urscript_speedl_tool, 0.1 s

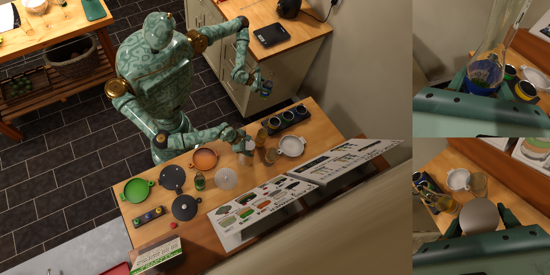R 224 1260 555, 69 72 -7, -11 1 -99, 70. L 376 1301 970, 93 34 -12, -14 2 -99, 57. Base. Camera 1444, 0 90 44, 100 0 0

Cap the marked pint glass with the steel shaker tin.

speedl(in_tool([0.034, -0.001, -0.078, 0.00, 0.00, 0.00]), a=5) # right
rq_move(115) # right
speedl(in_tool([0.000, 0.000, 0.000, 0.00, 0.00, 0.00]), a=5) # left
rq_move(147) # left
set_base([0.000, 0.000, 0.00])
